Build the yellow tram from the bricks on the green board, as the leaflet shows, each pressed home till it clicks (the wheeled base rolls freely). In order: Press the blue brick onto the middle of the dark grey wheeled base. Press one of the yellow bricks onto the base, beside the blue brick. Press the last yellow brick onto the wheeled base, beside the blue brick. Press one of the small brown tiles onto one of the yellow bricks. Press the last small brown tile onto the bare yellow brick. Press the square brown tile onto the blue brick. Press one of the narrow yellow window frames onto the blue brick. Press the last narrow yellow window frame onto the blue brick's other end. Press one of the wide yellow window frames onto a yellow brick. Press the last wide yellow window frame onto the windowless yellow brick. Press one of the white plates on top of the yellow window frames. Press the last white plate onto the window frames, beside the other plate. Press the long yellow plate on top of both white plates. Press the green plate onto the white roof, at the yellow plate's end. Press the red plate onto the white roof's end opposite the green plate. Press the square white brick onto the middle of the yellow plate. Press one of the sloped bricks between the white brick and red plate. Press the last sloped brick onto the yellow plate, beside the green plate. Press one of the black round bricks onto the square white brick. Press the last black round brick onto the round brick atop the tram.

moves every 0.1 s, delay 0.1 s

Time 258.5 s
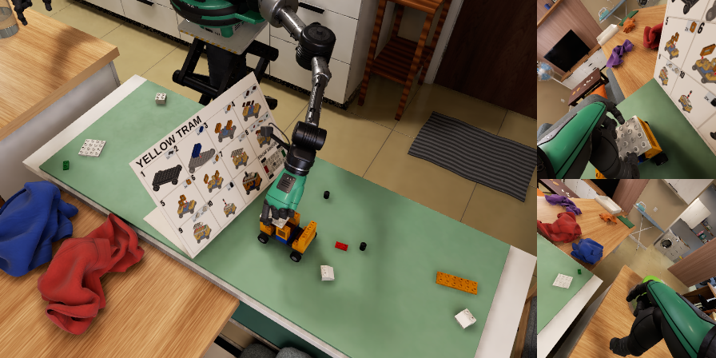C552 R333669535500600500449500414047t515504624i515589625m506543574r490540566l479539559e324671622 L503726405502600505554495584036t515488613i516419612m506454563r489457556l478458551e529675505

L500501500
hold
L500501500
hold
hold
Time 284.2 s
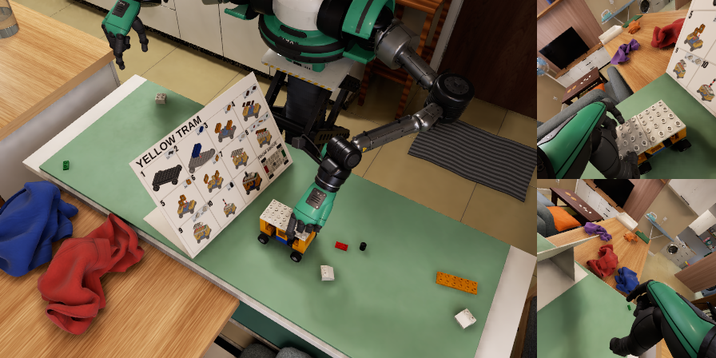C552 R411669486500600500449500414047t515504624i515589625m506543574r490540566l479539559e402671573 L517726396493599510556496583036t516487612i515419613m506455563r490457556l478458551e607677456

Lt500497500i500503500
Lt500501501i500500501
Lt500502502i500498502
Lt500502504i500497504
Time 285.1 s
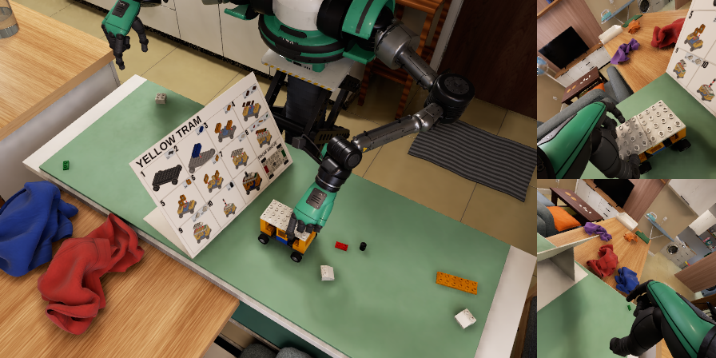C552 R411669486500600500449500414047t515504624i515589625m506543574r490540566l479539559e402671573 L517726396493599510556496583040t516490616i515415617m506455563r490457556l478458551e607677456

L500493500t499499496m500502511r500503510l501503508
L500495501499499500500t500493490i500500499
L500498501497499499500t501489491i500499500
L500500501497500498500t501490494i500499500
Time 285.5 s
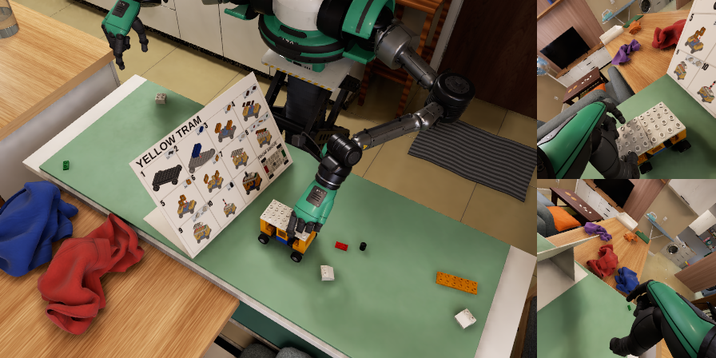C552 R411669486500600500449500414047t515504624i515589625m506543574r490540566l479539559e402671573 L517724396493599508555497584032t516483608i515416617m506457573r490460565l479461559e607677456

L500500500497500498500t501493498i499500500
L500500500498499498500t500500499i501507497m500500499r500500499
L500500500498499498500t500503500i500502497m500500501r500500501
L500500501497500497500t500500499i501506491
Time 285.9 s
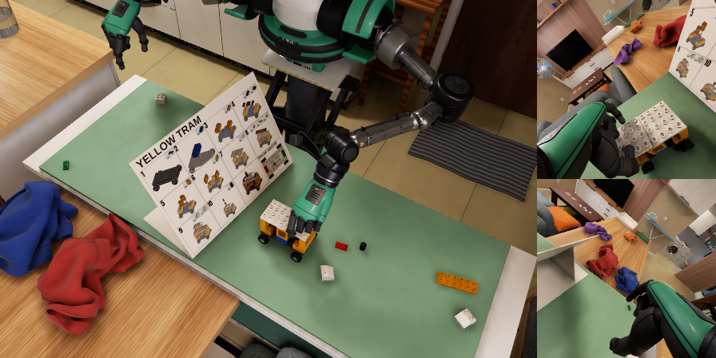C552 R411669486500600500449500414047t515504624i515589625m506543574r490540566l479539559e402671573 L517724396496600505554498584026t517479606i516420615m506457574r490460566l479461559e607677456

L500500501497500497500t500498500i501509492m500500501r500500501
L500500501497499498500i501510494
L501501500498499498500i501508498
L501503500
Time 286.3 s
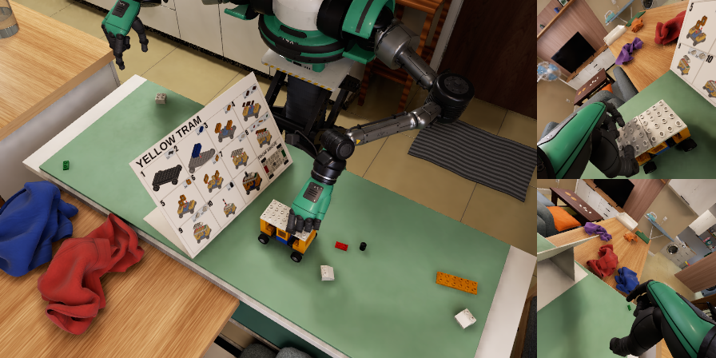C552 R411669486500600500449500414047t515504624i515589625m506543574r490540566l479539559e402671573 L517724396500600500553500585020t517477606i517429607m506457575r490460567l479461559e607677456

L500504500t500503500i500501500
L500506501499500500500t500499499i501504499m500500498r500500498l500500499
L500506501t500502500i500500501m500500499r500500499l500500501
L500506500499500501500t500499500i500501500
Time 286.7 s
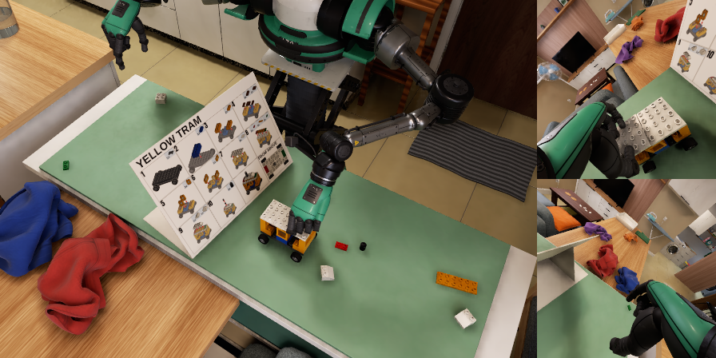C552 R411669486500600500449500414047t515504624i515589625m506543574r490540566l479539559e402671573 L517726396500600500553500585018t516478605i517433607m506457573r490460565l479461559e607677456

L500508500499500501500t500496500i500503499l501500500
L501510500499500501500t501492499i501506497m500500497r500500497l501500497
L501512499t501491498i501508497
L501513498499500500500t501494500i501506499m500500497r500500497
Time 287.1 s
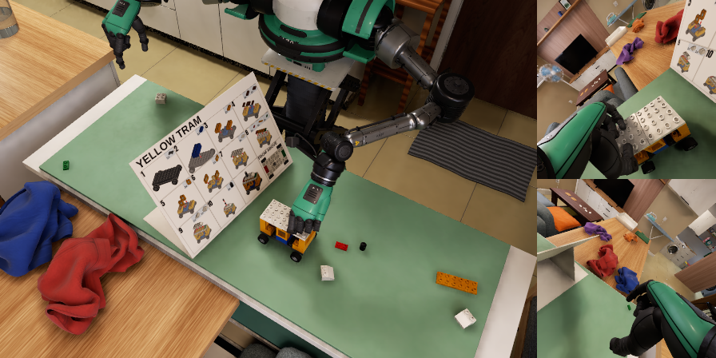C552 R411669487500600500449500414047t515504624i515589625m506543574r490540566l479539559e402671573 L517727396499600498553503585012t516473603i518436606m506457571r490460563l479461557e607678457

L500515499499500500500t501497502i501504500m500500497r500500497l501500497
L501516500t500502503i500501502m500500497
L502518500t499503503i499499502m500500497r500500497
L502519500505500497500t499504503m500500497r500499498l500499498
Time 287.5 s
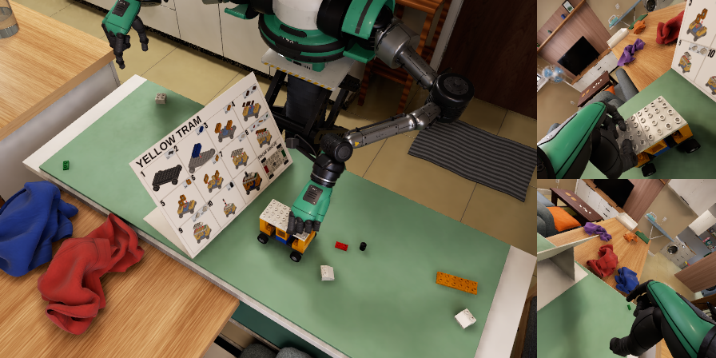C552 R411669487500600500449500414047t515504624i515589625m506543574r490540566l479539559e402671573 L517728396498600496553505585008t518469602i518437606m506457568r491460560l480461555e607678457

L502518499510500494500i500499501m500499499r499498499l499499499
L502518500508500494500t500505504i500498501m500500501r499499501l499499501
L502517501t499505503m500500503r500500502l500500502
L503513501501500499500m500500503r500500503
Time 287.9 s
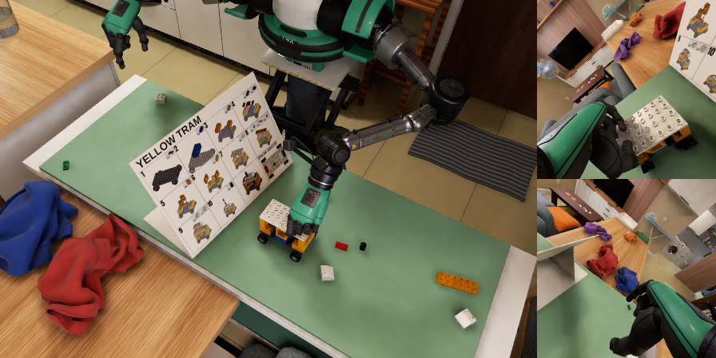C552 R411669487500600500449500414047t515504624i515589625m506543574r490540566l479539559e402671573 L517728396502600503553496585009t518471603i518438604m506456568r490459560l478460555e604678455

L503509501500500500500m500500503l501501502
L503505501499500501500i499497503r500500502
L502502502498501501500i499497503m500500502r500500502l500500502
L501501501l500500501
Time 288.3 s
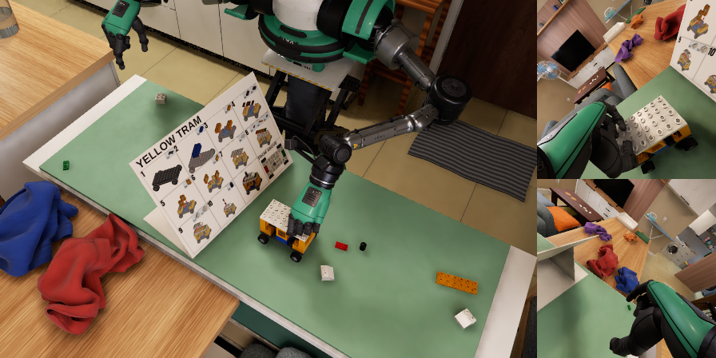C552 R411669486500600500449500414047t515504624i515589625m506543574r490540566l479539559e402671573 L517728396500600500553500585009t517471604i518437606m506457571r490459563l479461557e606678456

L501502501500500500500i499495501m500500502l500500501
Li499495501
Lr500500501
Lt500504502
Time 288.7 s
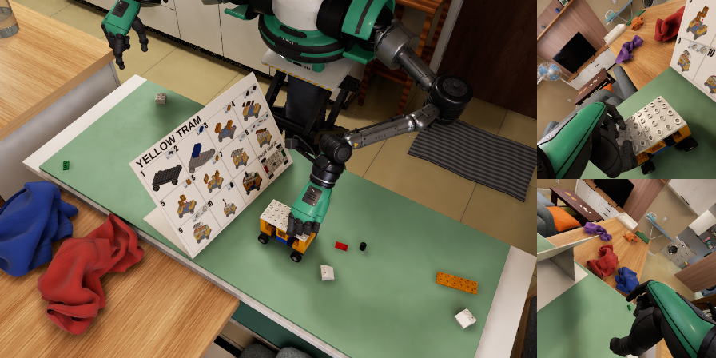C552 R411669486500600500449500414047t515504624i515589625m506543574r490540566l479539559e402671573 L517728396500600500553500585010t517471604i518435606m506457573r490459564l479461558e606678456

hold
hold
L501500500
L501498500m500500501l500500501
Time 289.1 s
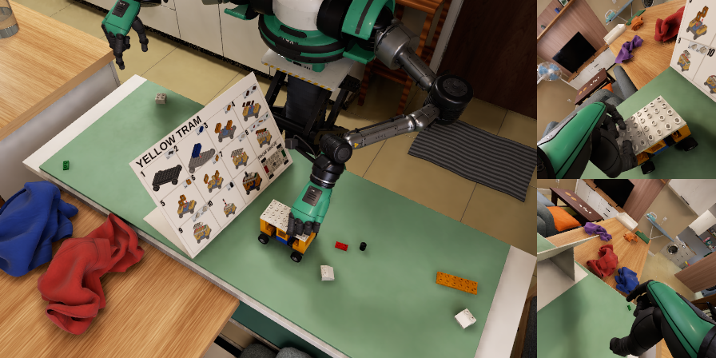C552 R411669486500600500449500414047t515504624i515589625m506543574r490540566l479539559e402671573 L517728396500600500553500585010t517470605i518435606m506457573r490459564l479461558e606678456

L500494500500500501500t500505502i499496501r500501501
L500489500m500500502
L501483497t500506502i499495502r500500501l501500501
L502479493500499500500t500505501i500496501r500500501
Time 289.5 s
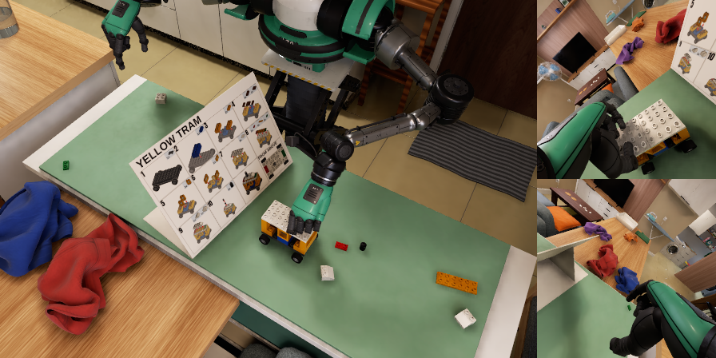C552 R411669486500600500449500414047t515504624i515589625m506543574r490540566l479539559e402671573 L517723395499600500553500585016t517475606i517431607m506457574r490460565l478461559e607677456

L504474482500498500500t499506500i499495500e493492495
L510472471500497500500e493490495
L524479469500497500500
L537491473500497500500t500501500i500499500
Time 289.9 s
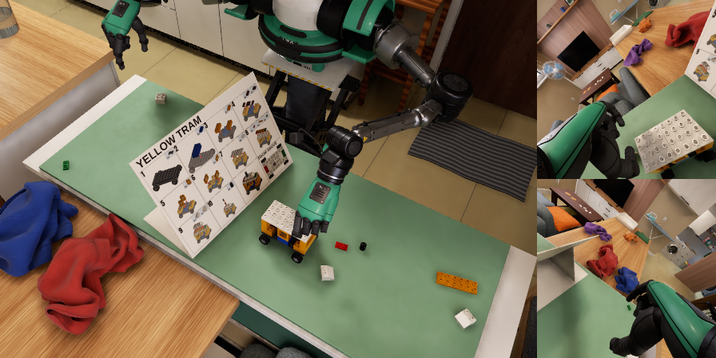C552 R411669486500600500449500414047t515504624i515589625m506543574r490540566l479539559e402671573 L522713385500600500550500587024t516480606i516426608m506457575r490460566l479461560e605674455

L546502480500497500500
L550511488500497500500
L551515492500496500500
L551516493500496500500
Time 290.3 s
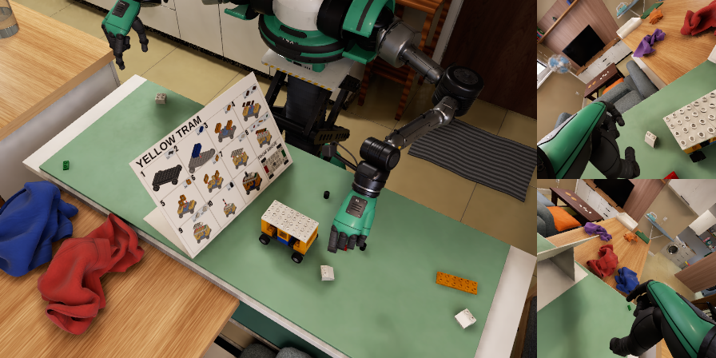C552 R411669486500600500449500414047t515504624i515589625m506543574r490540566l479539559e402671573 L543716379499600500546500589024t516481606i516426608m506457575r490460566l479461560e614673461

L550517493500497500500
L550517493500497500500
L551517493500497499500
L551516494500497499500
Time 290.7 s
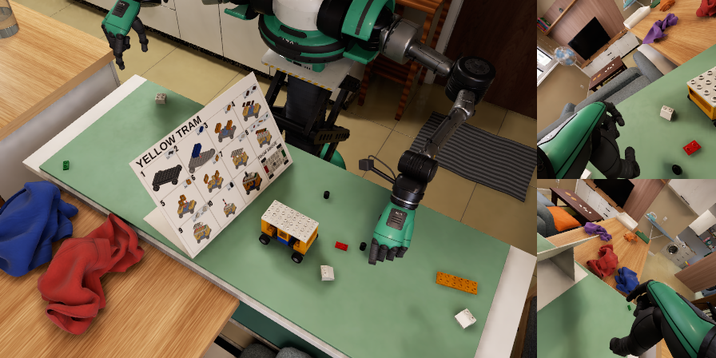C552 R411669486500600500449500414047t515504624i515589625m506543574r490540566l479539559e402671573 L565724376500600500542500591024t516481606i516426608m506457575r490460566l479461560e622672468

L550516494500496500500
L550517493500496500500
L550517493500497500500
L550517493499497500500
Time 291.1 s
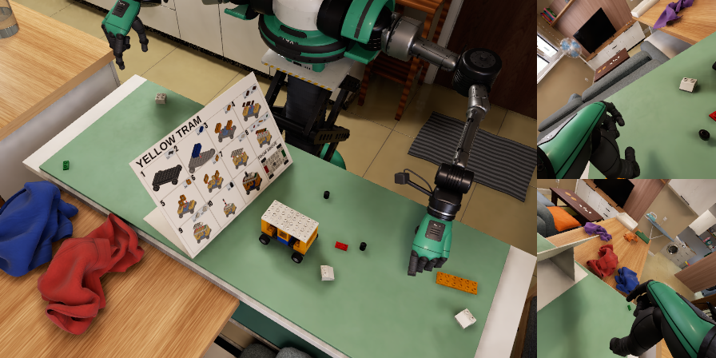C552 R411669486500600500449500414047t515504624i515589625m506543574r490540566l479539559e402671573 L587731373500600501537499593024t516481606i516426608m506457575r490460566l479461560e626670473

L550517493499496500500
L549518494500497500500
L543520494500497500500
L535521495500497500500
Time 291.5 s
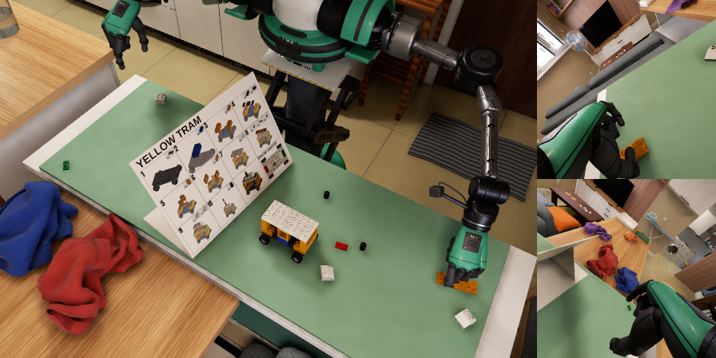C552 R411669486500600500449500414047t515504624i515589625m506543574r490540566l479539559e402671573 L608739370499600500532500595024t516481606i516426608m506457575r490460566l479461560e627671474

L521520497
L510517499
L503510500
L501503500
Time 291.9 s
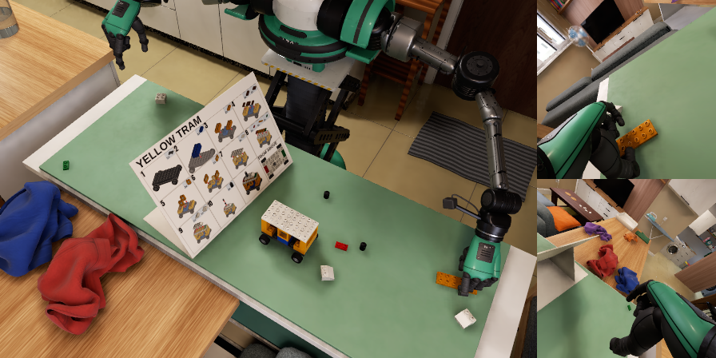C552 R411669486500600500449500414047t515504624i515589625m506543574r490540566l479539559e402671573 L614746369499600500531500595024t516481606i516426608m506457575r490460566l479461560e625673472

hold
hold
L499501501
L499503501500500499500
L500504501500501499500
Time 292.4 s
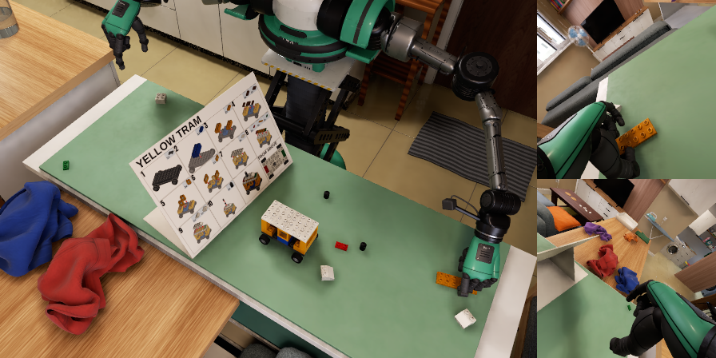C552 R411669486500600500449500414047t515504624i515589625m506543574r490540566l479539559e402671573 L614747370500600500531500595024t516481606i516426608m506457575r490460566l479461560e625673472

L500504501
L500505500
L500505500
L500504500
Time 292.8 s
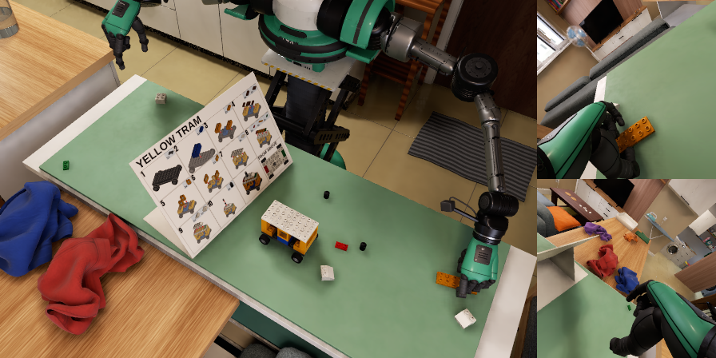C552 R411669486500600500449500414047t515504624i515589625m506543574r490540566l479539559e402671573 L614749370500600500532500595024t516481606i516426608m506457575r490460566l479461560e625674471

L500503500
L500502500
L500502500
L500502500
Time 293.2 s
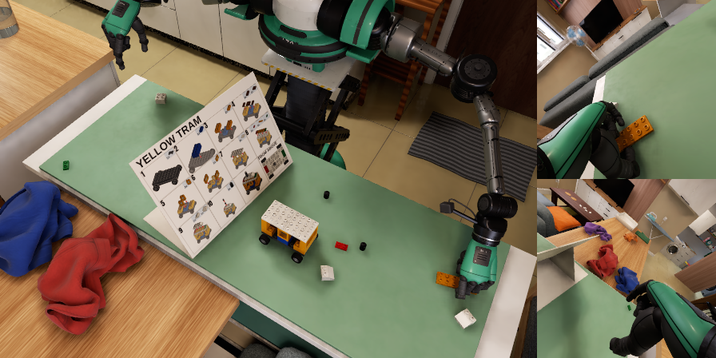C552 R411669486500600500449500414047t515504624i515589625m506543574r490540566l479539559e402671573 L614750370500600500532500595024t516481606i516426608m506457575r490460566l479461560e625674471

L500502501
L500502501
L500502500
L500502500
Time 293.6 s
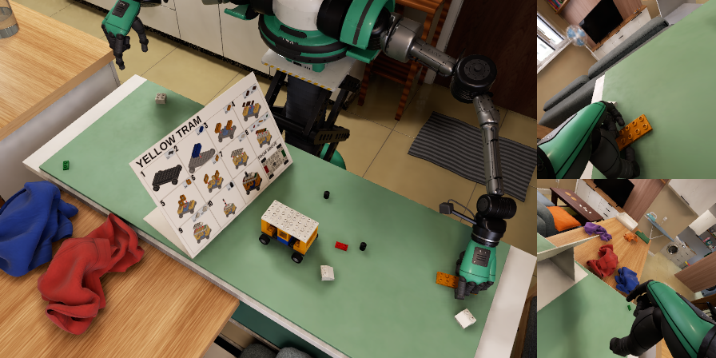C552 R411669486500600500449500414047t515504624i515589625m506543574r490540566l479539559e402671573 L614751370500600500532500595024t516481606i516426608m506457575r490460566l479461560e624674471

L500502500
L500502500
L500503500
L500500500
hold
L500500500
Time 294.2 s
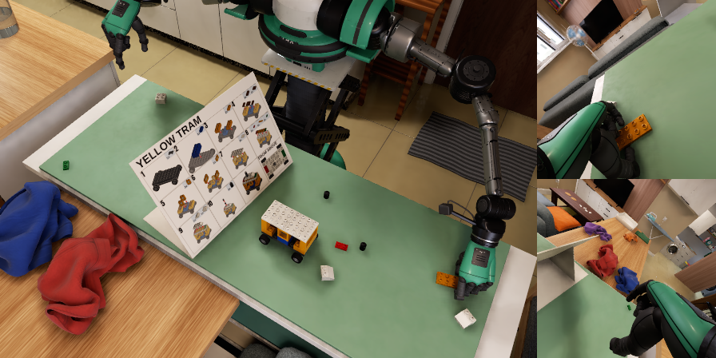C552 R411669486500600500449500414047t515504624i515589625m506543574r490540566l479539559e402671573 L614752370500600500532500595025t516481606i516426607m506457575r490460566l479461560e624675471

Li500499501
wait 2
Lt500496500i500505500
L500501500
hold
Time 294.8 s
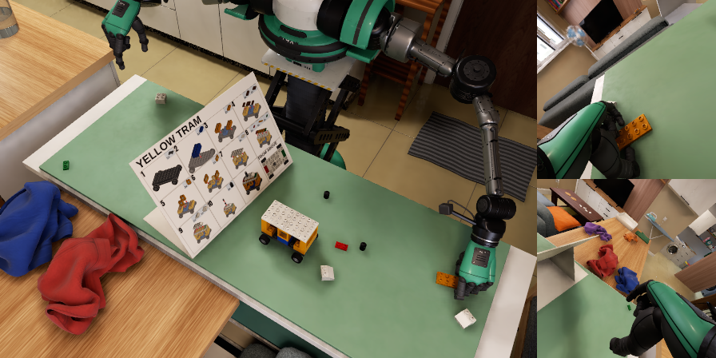C552 R411669486500600500449500414047t515504624i515589625m506543574r490540566l479539559e402671573 L614752370500600500532500595022t516479606i517428608m506457575r490460566l479461560e624675471

Li501505500
Lt501497500i501505500
Li501505500
L500499501t500501500i500501500
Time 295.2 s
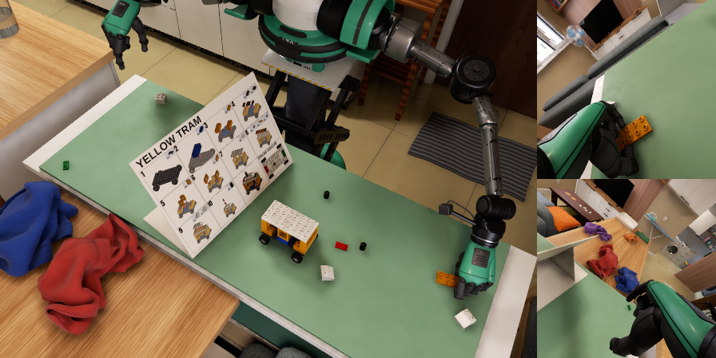C552 R411669486500600500449500414047t515504624i515589625m506543574r490540566l479539559e402671573 L614752370500600500532500595017t517476607i517432608m506457575r490460566l479461560e624675471

L500497500t500498499i500503499m500500499r500500499l500500499
L500493500t500494498i501507497m500500497r500500497l500500497
L500490500t500491497i501508496
L500488500m500500497r500500497
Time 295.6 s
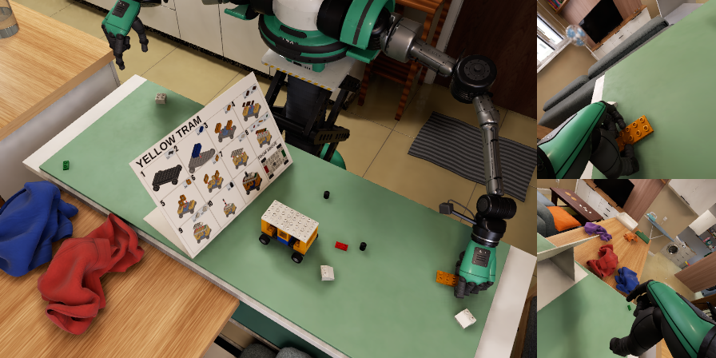C552 R411669486500600500449500414047t515504624i515589625m506543574r490540566l479539559e402671573 L614750370500600500532500595016t517476607i517433607m506457573r490460564l479461558e625674471

L500488500t501490496i502510496m500500497r500500497l501500498
L500492500m500500497r500500497l501499498
Lm500500497r500500497l501499498
Lm500500497r500500497l500500498
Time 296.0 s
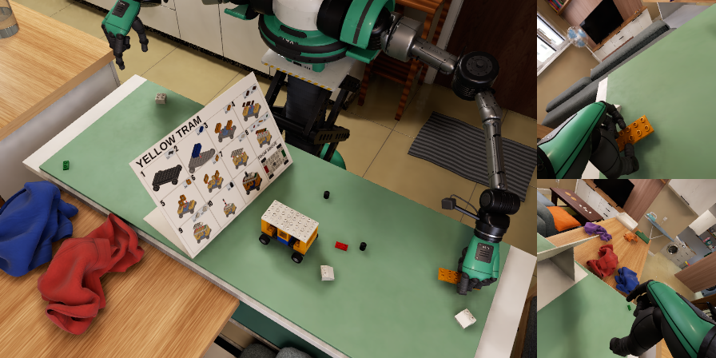C552 R411669486500600500449500414047t515504624i515589625m506543574r490540566l479539559e402671573 L614746370500600500532500595015t517475607i518433608m506456569r490460561l479460555e626673472

hold
L500498501m500500497r500499497l500500498
L496491502
L490483504m500500497l500499498
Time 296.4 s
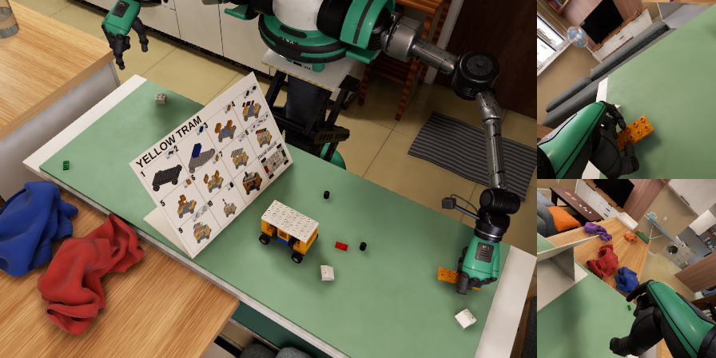C552 R411669486500600500449500414047t515504624i515589625m506543574r490540566l479539559e402671573 L613745370500600500532500595015t517475607i518433608m506456565r491459557l479460553e626672473

L477479509500502500500
L466477514501503500500m500499498r499499499l500499499
L458478517501503500500
L455479519501503501500
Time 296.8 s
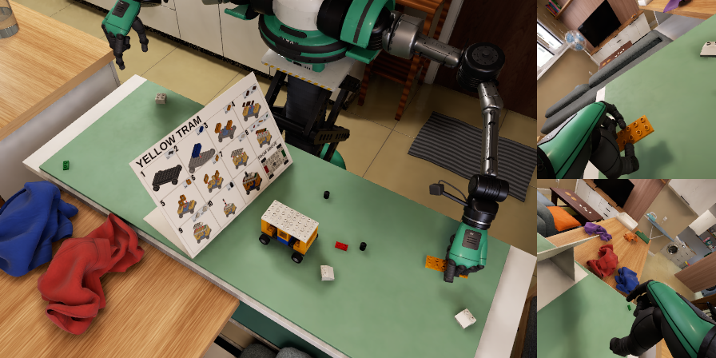C552 R411669486500600500449500414047t515504624i515589625m506543574r490540566l479539559e402671573 L600736375500600501535499594016t518475607i518433608m506456563r490459556l478459551e629668477

L454479519501503501500r500498499
L454479519501504501500
L453480519501504501500
L454480519502503501500
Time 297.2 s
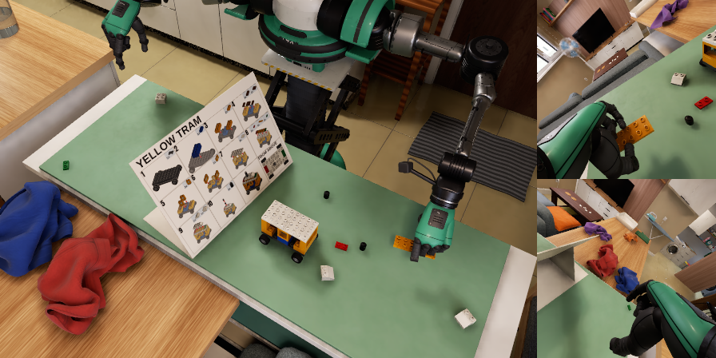C552 R411669486500600500449500414047t515504624i515589625m506543574r490540566l479539559e402671573 L580727383499600501539499592016t518475607i518433608m506455563r490457556l478459551e630666478

L454480518502503501500
L454479518501504500500
L454479519501504500500
L453480519501503501500
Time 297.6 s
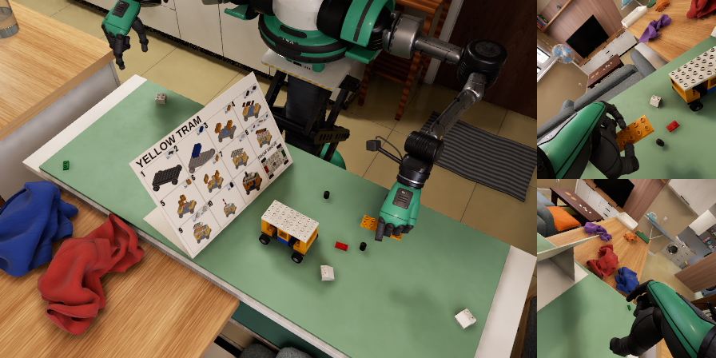C552 R411669486500600500449500414047t515504624i515589625m506543574r490540566l479539559e402671573 L560718391499600503544498590016t518475607i518433608m506455563r490457556l478459551e628667475

L452483517502503501500
L451486515502503501500
L449492513501503501500e478511477
L448497510501504500500
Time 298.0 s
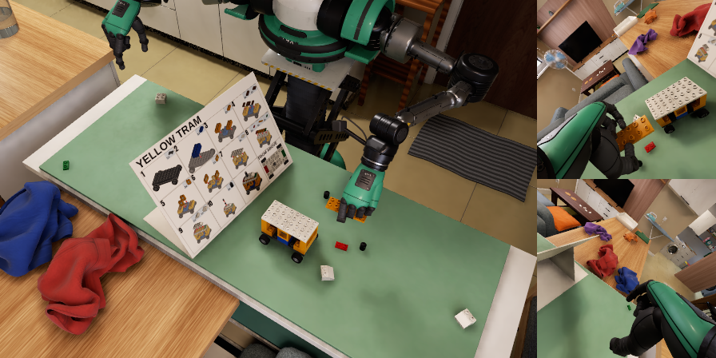C552 R411669486500600500449500414047t515504624i515589625m506543574r490540566l479539559e402671573 L538712398498600505548496588016t518475607i518433608m506455563r490457556l478459551e620672466

L448504506501504500500
L449511503501503501500
L455517501501503501500
L464520500
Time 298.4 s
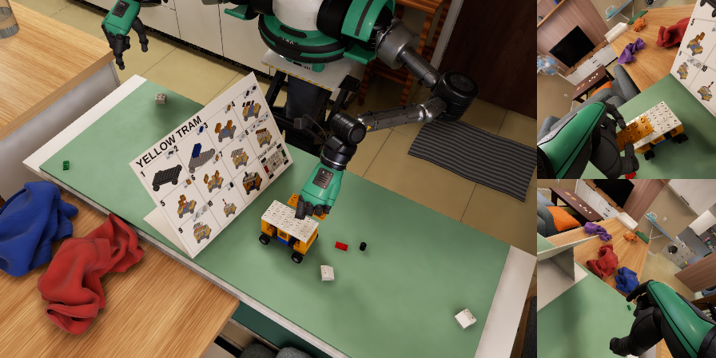C552 R411669486500600500449500414047t515504624i515589625m506543574r490540566l479539559e402671573 L517716400498600507552495585016t518475607i518433608m506455563r490457556l478459551e606679456

L478520500500501500500
L490517501
L498509501t499491497
L500502500
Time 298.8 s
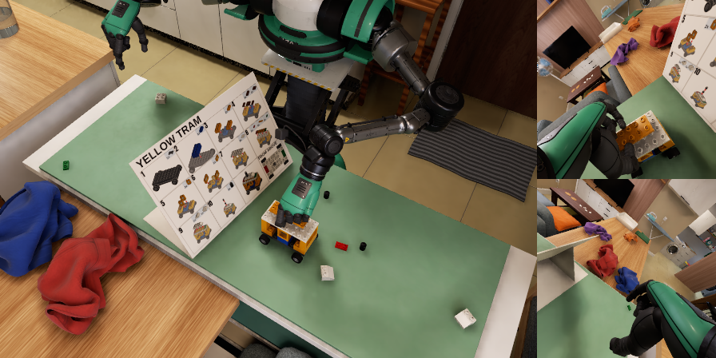C552 R411669486500600500449500414047t515504624i515589625m506543574r490540566l479539559e402671573 L510723400498600507553495585016t517475607i518433608m506455563r490457556l478459551e601682454

hold
L500500500
hold
L501502499500501501500
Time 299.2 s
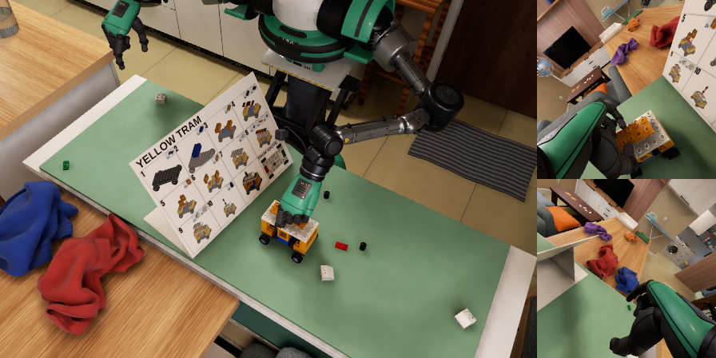C552 R411669486500600500449500414047t515504624i515589625m506543574r490540566l479539559e402671573 L510723400498600507553495585016t516475607i518433608m506455563r490457556l478459551e601682454

L502503497501501502500
L502504497
L500503499
L499503500500500501500
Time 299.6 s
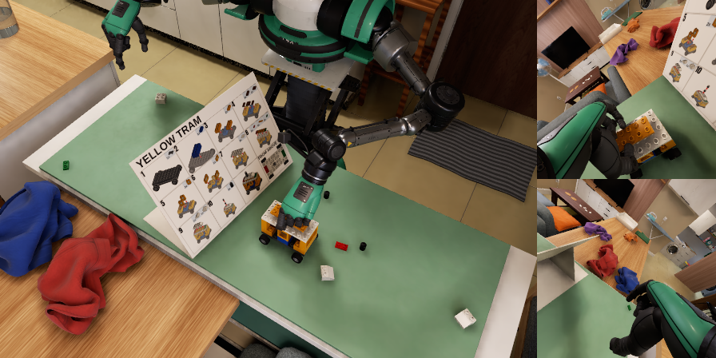C552 R411669486500600500449500414047t515504624i515589625m506543574r490540566l479539559e402671573 L511725399496600508554495584016t516475607i518433608m506455563r490457556l478459551e602682454

hold
L501501500500500500500
L501501500
L500502500
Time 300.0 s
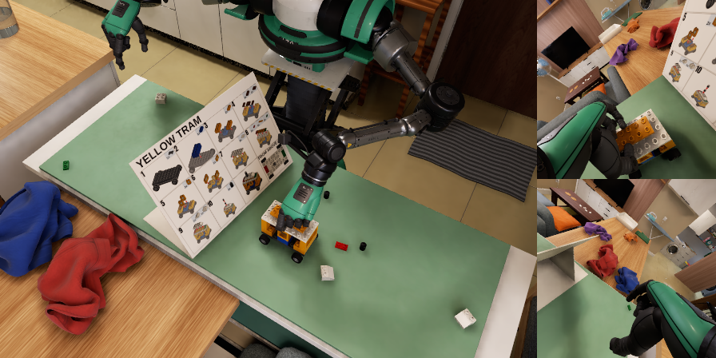C552 R411669486500600500449500414047t515504624i515589625m506543574r490540566l479539559e402671573 L511726399496600508554495584016t516475607i518433608m506455563r490457556l478459551e602683455

L500502500
L500502501
L500503500
L500500500
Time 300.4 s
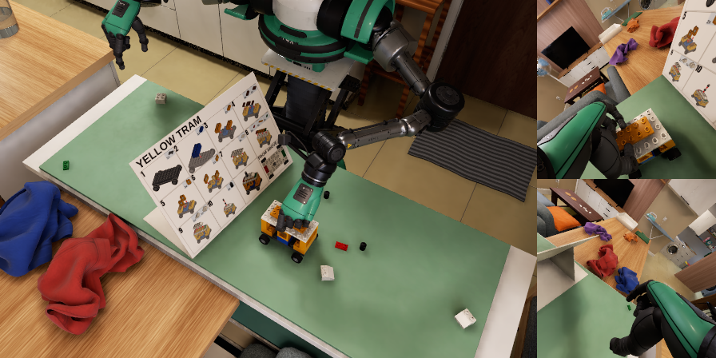C552 R411669486500600500449500414047t515504624i515589625m506543574r490540566l479539559e402671573 L511726399496600508554495584016t516475607i518433608m506455563r490457556l478459551e602683455

hold
hold
hold
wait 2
L500499500
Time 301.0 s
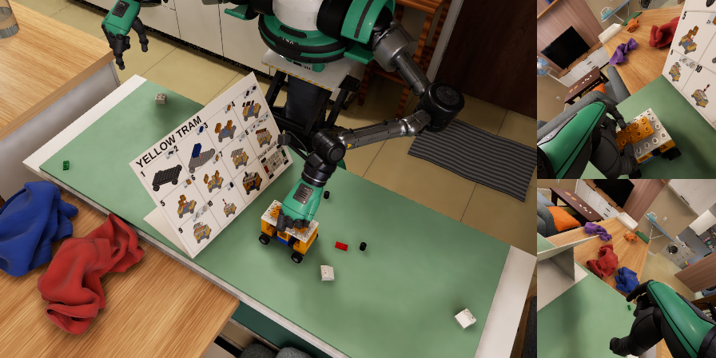C552 R411669486500600500449500414047t515504624i515589625m506543574r490540566l479539559e402671573 L511726399496600508554495584016t516475607i518433608m506455563r490457556l478459551e602683455

hold
L500498501500499500500
L500499502500498500500t501491496
L501501502500498500500
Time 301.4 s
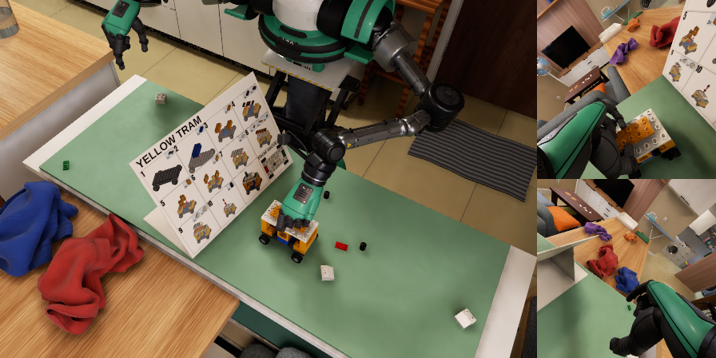C552 R411669486500600500449500414047t515504624i515589625m506543574r490540566l479539559e402671573 L511726399496600508553495585016t516475607i518433608m506455563r490457556l478459551e602683455

L501503501
L501502501
L501502502
L501502502
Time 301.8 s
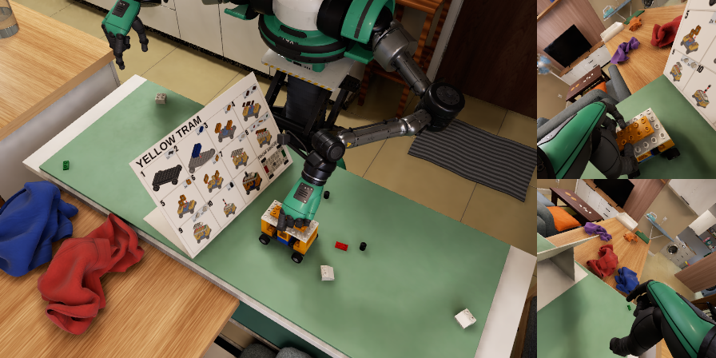C552 R411669486500600500449500414047t515504624i515589625m506543574r490540566l479539559e402671573 L511726400496600508552495585016t517475607i518433608m506455563r490457556l478459551e602683455

L501502502
L500502501
L500502500
hold
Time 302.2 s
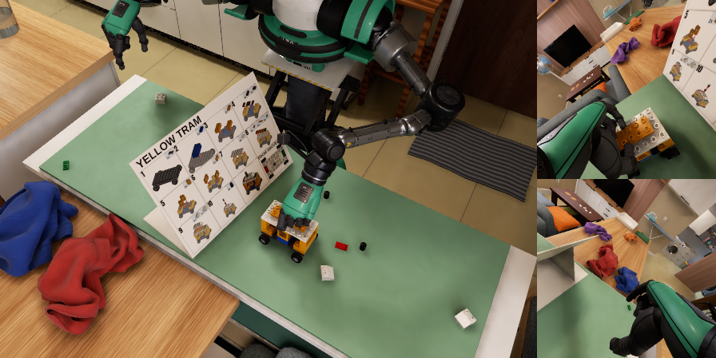C552 R411669486500600500449500414047t515504624i515589625m506543574r490540566l479539559e402671573 L511726400496600508552495585016t517475607i518433608m506455563r490457556l478459551e602683455

hold
hold
hold
L500501500
L500500500t501493498i501508497
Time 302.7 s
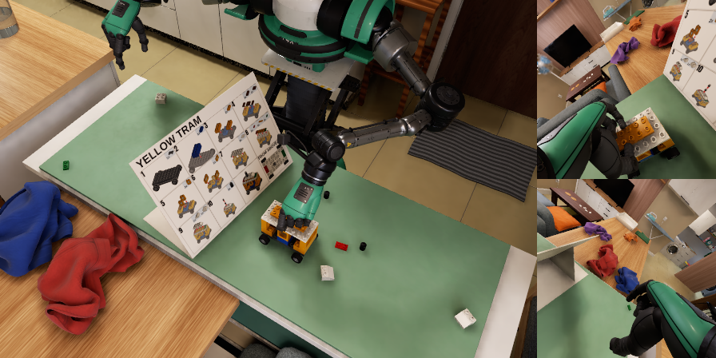C552 R411669486500600500449500414047t515504624i515589625m506543574r490540566l479539559e402671573 L511726400496600508552495585016t517475607i518433608m506455563r490457556l478459551e602683455

Lt500498499i500503499
Lt500501500i500499500
Lt500502500
Lt500503500i500498500
Li500497500
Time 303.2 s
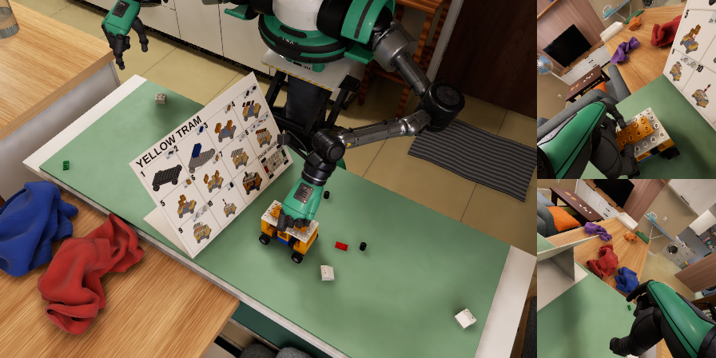C552 R411669486500600500449500414047t515504624i515589625m506543574r490540566l479539559e402671573 L511726400496600508552495585018t517476607i518432608m506455563r490457556l478459551e602683455

hold
Lm500501504r500502504l500500502
L501498500i499499500m500502507l500501503
L501493500m500502507r500502507l501502506
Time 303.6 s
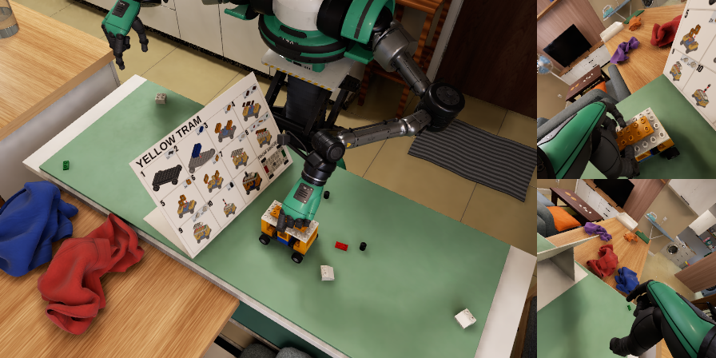C552 R411669486500600500449500414047t515504624i515589625m506543574r490540566l479539559e402671573 L511726400496600508552495585020t517478607i517429608m506457566r490459559l478459553e602683455

L500488501t501497500i500503500m500500508r500501508l501502507
L496491503498500499500t501495500i501505500r500501506
L493496505497501498500i501505500
L492499506497502498500t500497500i500505500
